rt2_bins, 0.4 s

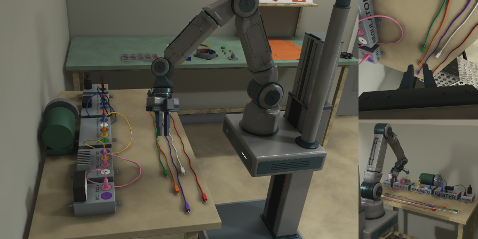R 496 141 937, 7 51 -86, -90 -33 -27, 19. Base. Camera 715 1209 1580, -22 -85 -48, -97 22 5

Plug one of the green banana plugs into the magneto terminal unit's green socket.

0 123 134 91 159 162 98 211 128 128 128
